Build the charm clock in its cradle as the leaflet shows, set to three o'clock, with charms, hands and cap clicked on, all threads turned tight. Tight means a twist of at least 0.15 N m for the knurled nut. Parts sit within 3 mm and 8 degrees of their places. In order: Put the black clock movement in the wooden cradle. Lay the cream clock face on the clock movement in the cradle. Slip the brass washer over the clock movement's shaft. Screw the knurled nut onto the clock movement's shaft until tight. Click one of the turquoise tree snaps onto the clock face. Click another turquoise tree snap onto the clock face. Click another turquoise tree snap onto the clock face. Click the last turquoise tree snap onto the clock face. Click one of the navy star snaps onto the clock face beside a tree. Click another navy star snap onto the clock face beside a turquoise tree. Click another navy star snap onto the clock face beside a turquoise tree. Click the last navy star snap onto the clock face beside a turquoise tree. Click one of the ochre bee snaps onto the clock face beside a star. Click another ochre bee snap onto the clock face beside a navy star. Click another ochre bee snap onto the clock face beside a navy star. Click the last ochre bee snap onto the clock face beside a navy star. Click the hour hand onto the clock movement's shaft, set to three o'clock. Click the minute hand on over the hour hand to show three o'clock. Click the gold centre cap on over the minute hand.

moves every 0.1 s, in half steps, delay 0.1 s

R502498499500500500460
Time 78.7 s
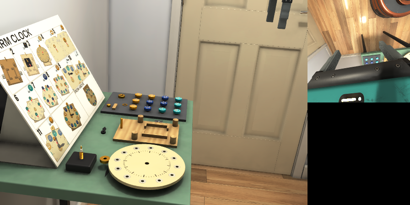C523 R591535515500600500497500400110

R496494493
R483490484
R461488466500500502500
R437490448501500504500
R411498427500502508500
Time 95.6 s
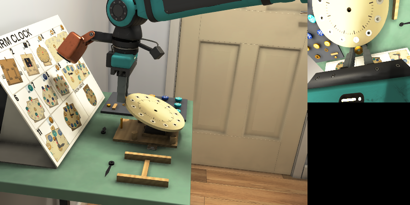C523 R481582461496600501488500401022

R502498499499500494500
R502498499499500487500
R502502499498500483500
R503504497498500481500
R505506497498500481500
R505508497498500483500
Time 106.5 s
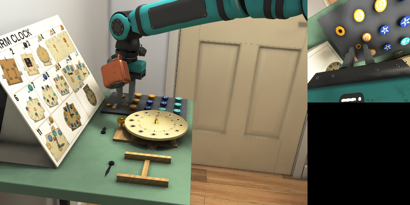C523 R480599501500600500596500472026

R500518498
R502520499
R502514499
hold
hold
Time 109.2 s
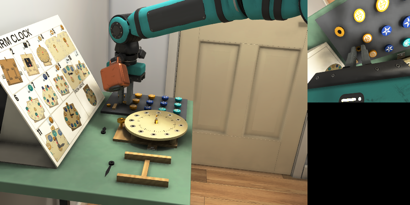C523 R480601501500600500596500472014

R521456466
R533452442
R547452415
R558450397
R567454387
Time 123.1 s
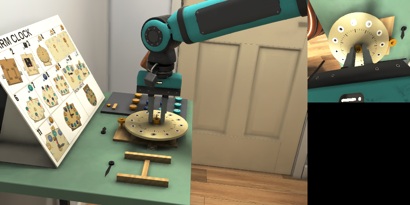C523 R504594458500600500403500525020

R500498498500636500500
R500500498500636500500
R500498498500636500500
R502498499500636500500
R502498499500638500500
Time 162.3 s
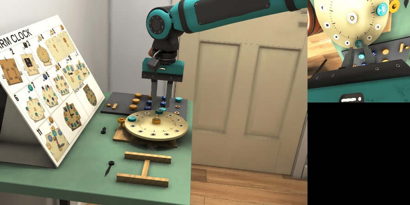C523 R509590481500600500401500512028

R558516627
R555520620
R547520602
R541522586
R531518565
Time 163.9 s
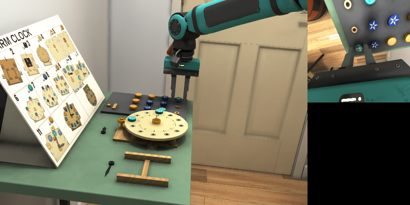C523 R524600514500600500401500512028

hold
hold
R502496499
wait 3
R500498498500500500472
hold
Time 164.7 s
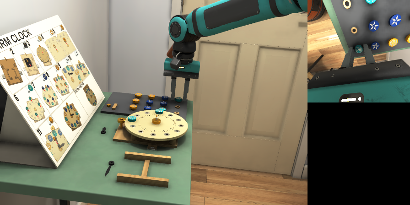C523 R523601514500600500401500512028

hold
R502496499
R502488499
R502470499
R501460480
R499460444
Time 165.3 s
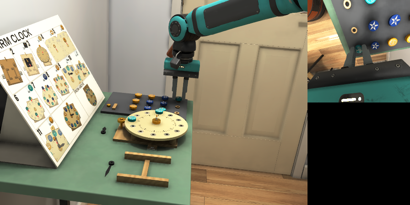C523 R523598514500600500401500512019

R497468401
R495474367
R496478349
R495482342
R497486345
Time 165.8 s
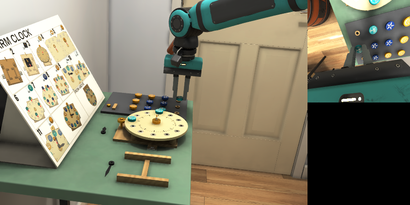C523 R522593491500600500401500512019

R496490355
R496494371
R495498392
R497502413
R499504436
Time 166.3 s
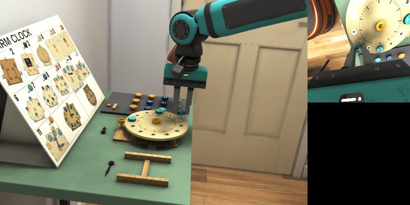C523 R521591463500600500401500512019

R500504457
hold
hold
R500496498500502500500
hold
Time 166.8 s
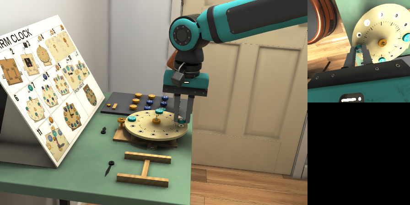C523 R521592456500600500401500512019

hold
hold
R502502499
R502506499
R502510499
R502512499
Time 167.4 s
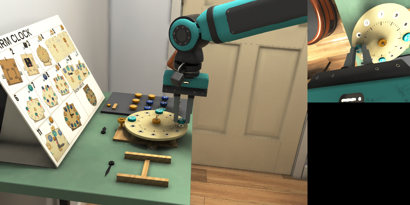C523 R521593456500600500401500512019

R502514499
R502516499
R500514498
R500516498
R500516498500500500500
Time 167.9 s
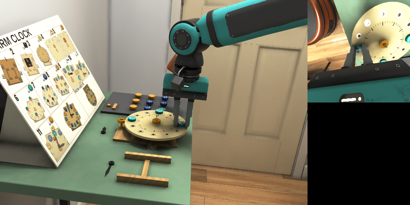C523 R521595456500600500401500512019

hold
R502506499
R502498499
hold
hold
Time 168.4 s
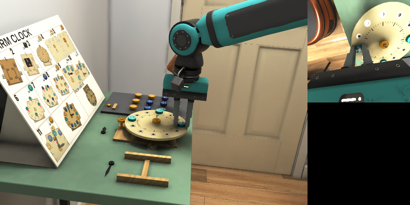C523 R521595456500600500401500512019

hold
R500498498500500502510
R500498498500500502508
hold
R502496499
R502488499
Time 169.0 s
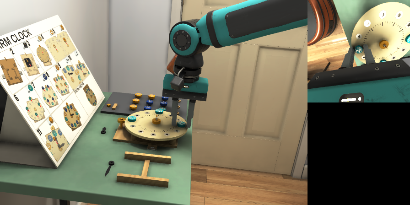C523 R521595456499600499401499512028

R502474499
R497462514
R488456540
R476468574
R465488603500500498500
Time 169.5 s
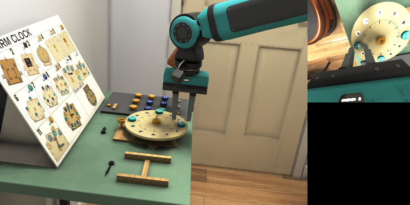C523 R520590460499600500401499512028

R462508614500498498500
R462520612
R468526597
R474528580
R481528561
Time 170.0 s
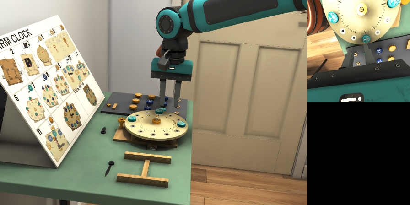C523 R512592483500600499401500512028

R485524544
R492518525
R497508512
hold
hold
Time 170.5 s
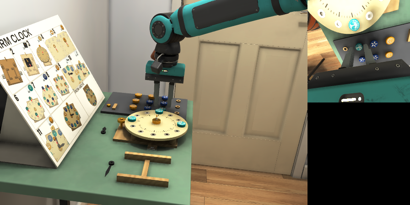C523 R509597490500600499401500512028

hold
R502504499
R503510497
R503518497
R501518496
R500512498
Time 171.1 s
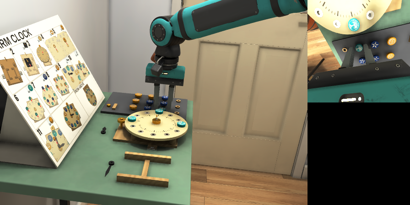C523 R510600490500600500401500512028

hold
hold
hold
R502496499502500500472
hold
hold
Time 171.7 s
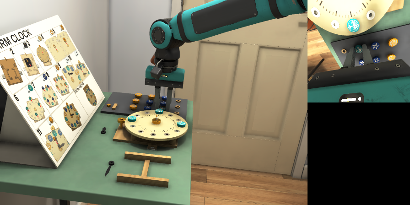C523 R509601490500600500401500512020

R500498498500500500500
R500488498
R500472498
R500452484
R498438458
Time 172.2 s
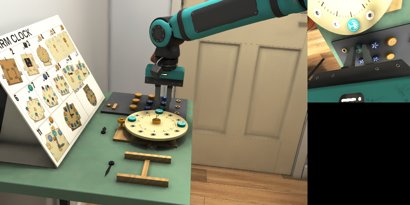C523 R509597490500600500401500512020

R492434422
R486436389
R481448366
R480462353
R482480356
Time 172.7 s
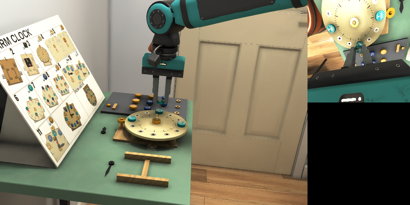C523 R506586468500600501401500512020

R482496362
R486514381498502501500
R487528402
R492536432
R496536458498500500500
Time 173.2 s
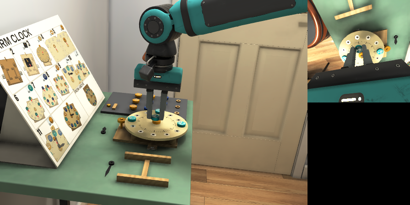C523 R503589444500600500401500512020

R498528481
hold
hold
R502498499
hold
hold
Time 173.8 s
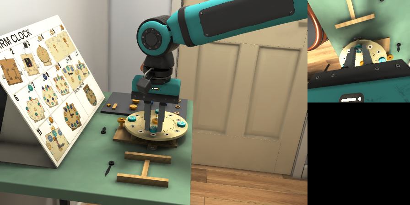C523 R502592442500600500401500512020

R502502499
R502506499
R502510499
R500510498
R500512498
R500516498
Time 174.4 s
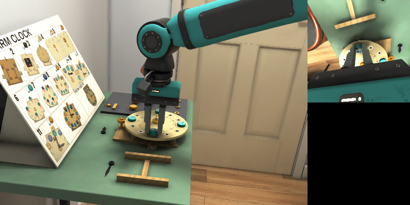C523 R502594442500600500401500512020

R502516499
R502518499
R502518499
R502516499
R502508499
R502502499
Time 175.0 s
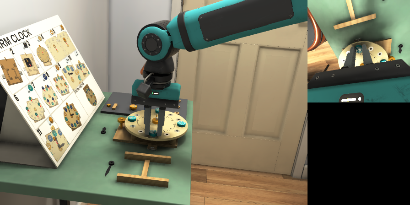C523 R502595442500600500401500512020

R502500499
hold
hold
R502496499
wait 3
R502498499500500500510
R502498499500500500508
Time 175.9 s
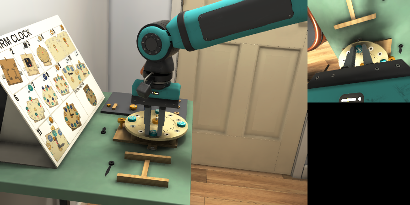C523 R502595442500600500401500512024

hold
hold
R500496498
R500486498
R502472500
R505462522
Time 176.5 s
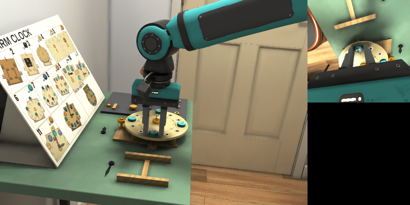C523 R502594442500600500401500512028

R508462551
R513472590
R517484617
R521494635
R521504641
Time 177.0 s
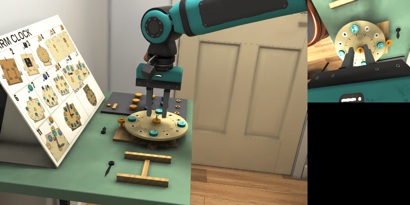C523 R505589460500600499401500512028

R521510643
R521516641502498500500
R520520630
R519522618
R515524598
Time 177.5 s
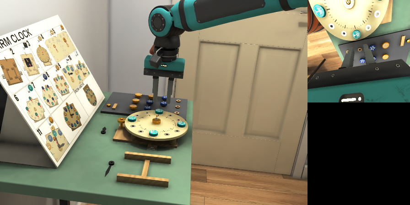C523 R509592489500600499401500511028

R513522583
R510520562
R508516545
R506512524
hold
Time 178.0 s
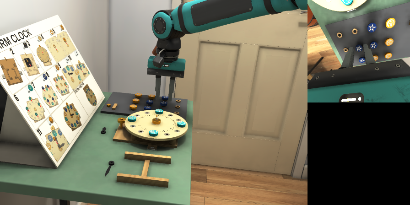C523 R511597502500600499401500511028

hold
hold
hold
R500502498
R500508498
R500516498
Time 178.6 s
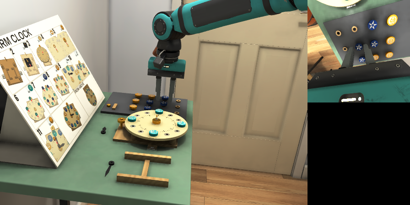C523 R511598503500600500401500511028

R500518498
hold
R502504499
hold
hold
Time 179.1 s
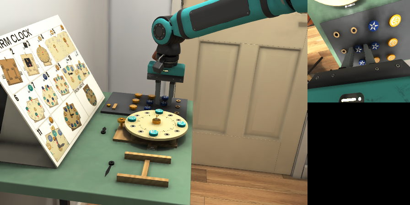C523 R511601503500600500401500511028

hold
R500498498502500500472
hold
hold
R502496499500500500500
R502494499
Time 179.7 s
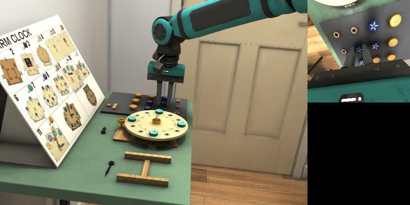C523 R511601503500600500401500511020

R502480499
R499466494
R484458471
R469460443
R450466410
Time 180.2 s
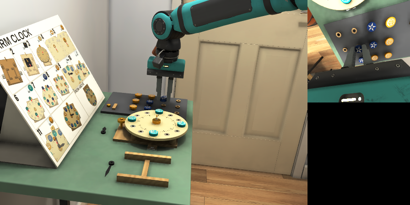C523 R509595499500600500401500512019

R441472389
R438480384
R440486391
R448492407498502501500
R457498422
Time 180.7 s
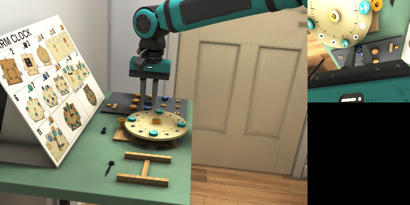C523 R496591477500600501401500512019

R469502441
R477504457
R488502474
hold
hold
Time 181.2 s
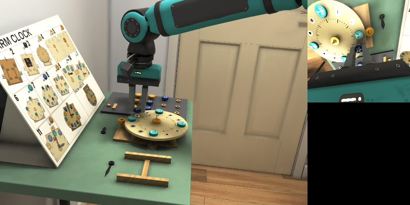C523 R491592468500600500401500512019

hold
R502502499
R502506499
R502510499500498500500
R502510499
R502512499
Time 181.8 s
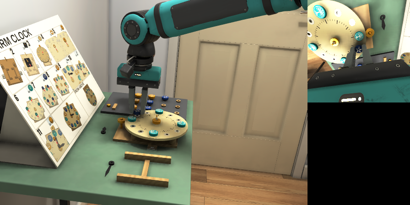C523 R491594468500600500401500512019

R502514499
R502514499
R502516499
hold
hold
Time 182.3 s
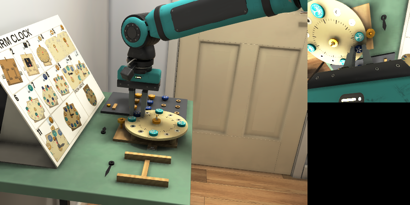C523 R491595468499600500401499512019

R502506499
R502500499
R502498499
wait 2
R502498499500500498510
R502498499500500498509
hold
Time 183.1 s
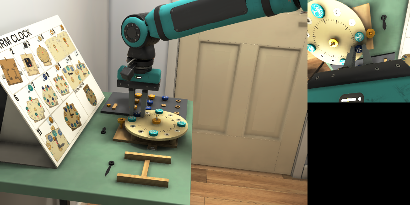C523 R491595468500600500401500512029

hold
R500494498
R500480498
R503468503
R516464527
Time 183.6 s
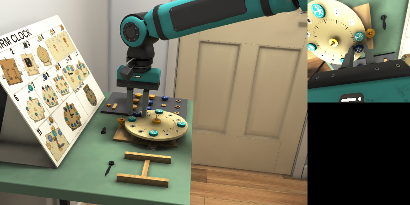C523 R491593469500600500401500511028

R529472559
R543488593
R552500616
R560510626
R560514628
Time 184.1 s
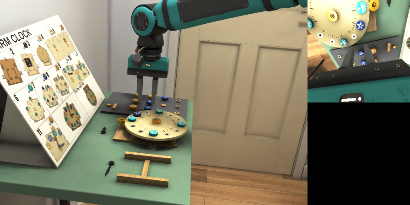C523 R499591487500600499401500511028

R557518621
R552520609
R543518593
R535516574
R528512556
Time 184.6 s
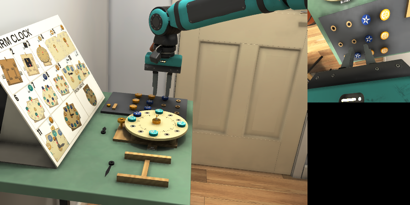C523 R510596510500600499401500512028

R521508540
R513504524
R506502510502500500500
R502498500
hold
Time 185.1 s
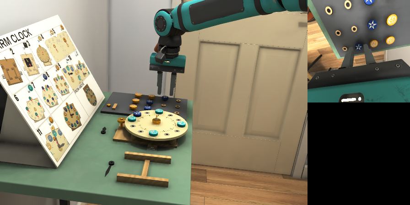C523 R512597515500600500401500512028

hold
R500502498
R500510498
R500516498
R502518499
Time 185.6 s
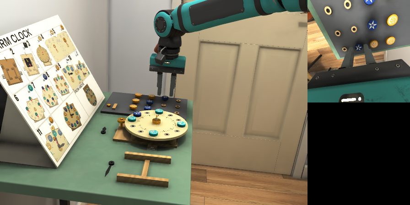C523 R512599515500600500401500512028

hold
R503504497
hold
hold
R500496498500500500472
